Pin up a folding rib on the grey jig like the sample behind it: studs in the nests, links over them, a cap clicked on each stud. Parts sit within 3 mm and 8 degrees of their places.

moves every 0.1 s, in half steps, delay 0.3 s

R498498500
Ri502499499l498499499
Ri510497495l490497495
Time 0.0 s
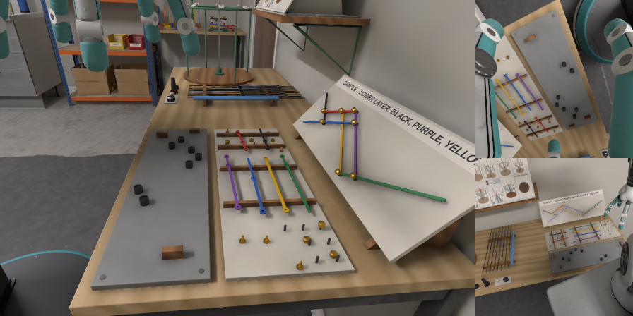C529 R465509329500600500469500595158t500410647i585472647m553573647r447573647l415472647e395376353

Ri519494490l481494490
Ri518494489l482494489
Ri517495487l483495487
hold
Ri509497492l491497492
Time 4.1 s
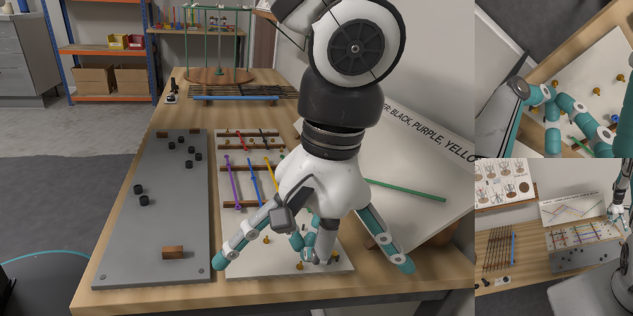C529 R525568315500600500499500600000t500493641i610465632m506505643r494505643l390464631e450440338

R500498500i503499497l496499496
Ri504498496l493498493
Ri504499496l496499496
Ri504499496l498499498
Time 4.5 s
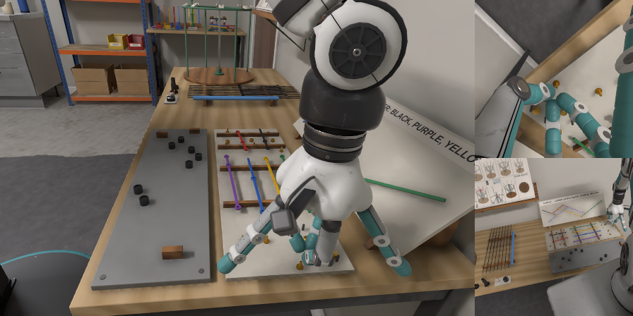C529 R525569315500600500499500600007t500488645i607465634m507509646r493509646l392465634e450440338

Ri504499496
hold
Rl496499496
R496496502
hold
Rl498499498
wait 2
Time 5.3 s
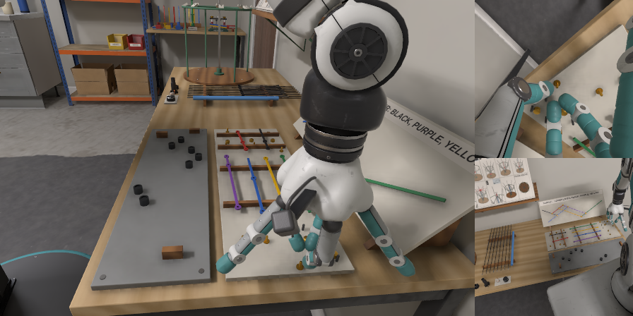C529 R525569315500600500499500600011t500486647i608465633m508511647r492511647l391465633e450440338

R494508502l496499496
R492518502
R494522502
R498518500l498499498
R500512500
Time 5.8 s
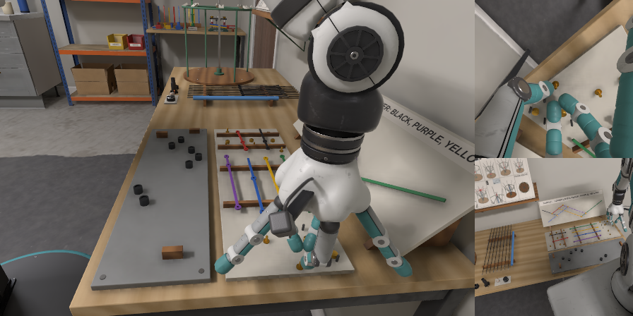C529 R525570316500600500499500600011t500486647i608465633m508511647r492511647l391465633e450441338

R498506500
Rl496499496
hold
Rt500503500m499498500r501498500
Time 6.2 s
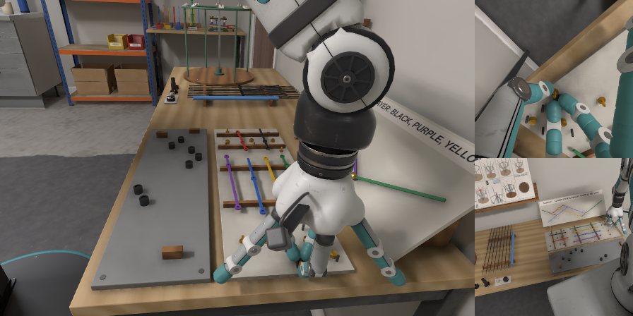C529 R525574316500600500499500600011t500486647i608465633m508511647r492511647l391465633e451444337

Rt500502499m499499499r501499499
Rt500505497i503499497m497496498r503496498l497499498
Rt500502500i504498496m499499500r501499500l496499496
Rt500501500m499500500r501500500l497499497
Rt500504498i503499498m497497498r503497498l501500501
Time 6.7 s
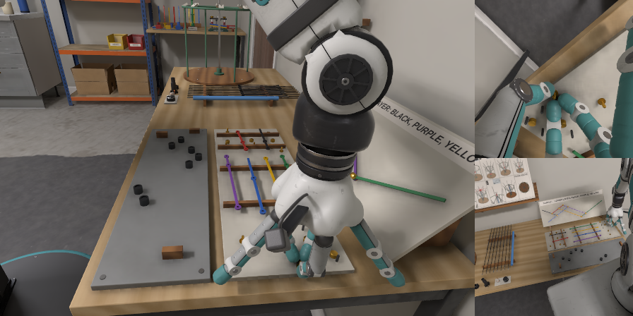C529 R525574316500600500499500600009t500488647i608465633m508510647r492510647l391465633e451444337

Rt500500501i504499496m499499500r501499500l499500499
Rt500501500i503499497m499499499r501499499
Rt500504498i499500501m497497498r502497498l501500501
Rt500509494i494502505m495493495r505493495l504501503
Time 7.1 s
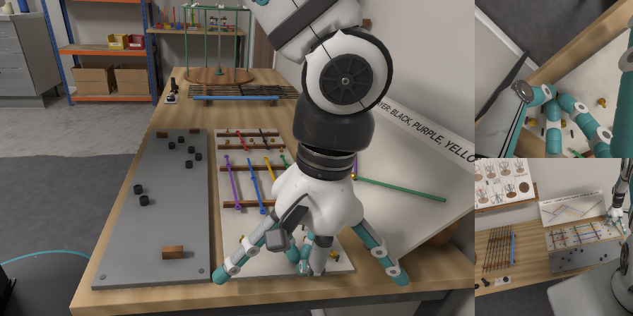C529 R525574316500600500499500600004t500491645i610464632m507509646r493509646l388464630e451444337

Rt500508495i494502505l506502505
Ri494502505l506502505
R498490502t500505497i494502505m496495497r504496497l506502505
R498480502i494502505r504496498l506502505
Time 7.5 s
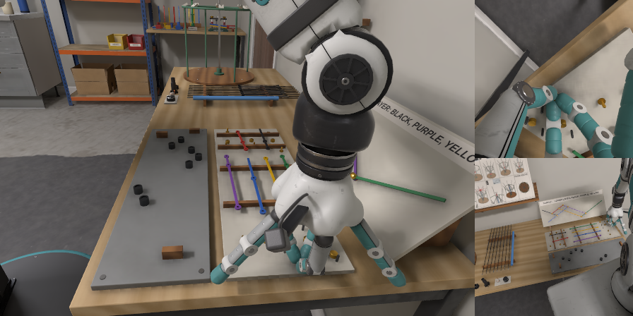C529 R525574316500600500499500600001t500493645i610464632m505507645r494507645l391465633e451444337

R496468502500502500500t500504498i494502504m496496498r503497498l504501503
R488460506500504500500
R464460518500512500500t500504498m497497497
R436468532500520500500i496501502
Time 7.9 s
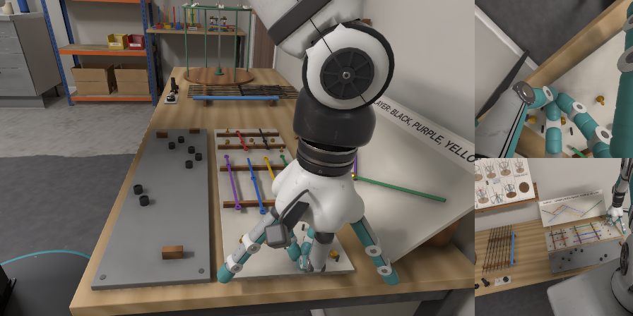C529 R525572316500600500499500600000t500493645i603466638m506507645r495507645l398467639e451442338

R410480545500528500500i495502503
R390490555500534502500i495502503m497497498r503498498
R380496559500538502500t500504498i496502502
R376500561500538500500
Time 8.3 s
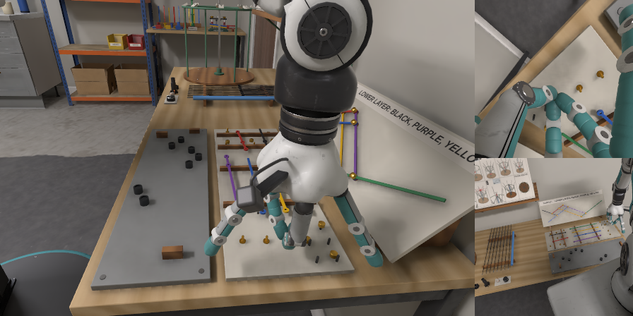C529 R517565319500600500508500600000t500492645i598468641m505507645r495507645l400467640e448430339

R376500561500538500500i497501501m498495497r501498499
R378500559500538502500
R384502555500536502500
R396504551502532502500
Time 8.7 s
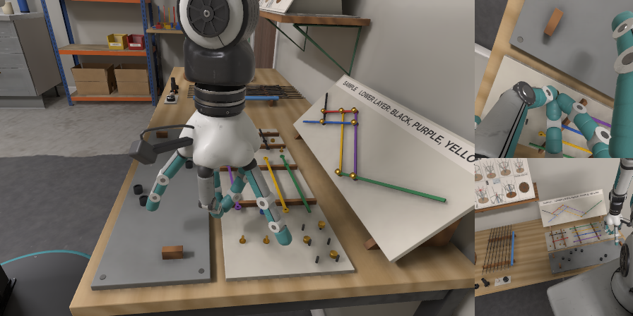C529 R492564332501600500534500594001t500493645i592470644m505508646r495506645l400467640e441414344

R424502537502524502500
R454502522500514500500
R480500508500506500500t500502499m498496498
R494500502i502499499r501500500l499500499
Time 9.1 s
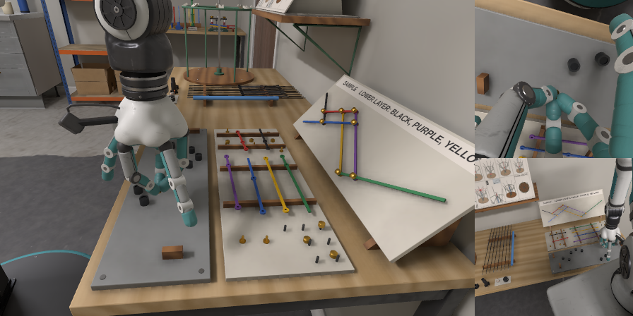C529 R468565344500600500558500581000t500493645i590471645m506508646r496506644l400467640e436405350

Ri504498498l498499498
Rt500502499i505498498l497499498
Ri504499498
hold
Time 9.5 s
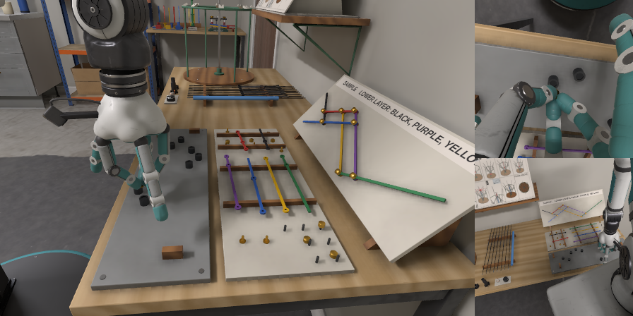C529 R462565347500600500564500577000t500492646i590471644m506508646r495506645l400467640e435404351

hold
hold
hold
R502510496t500503498r501499499
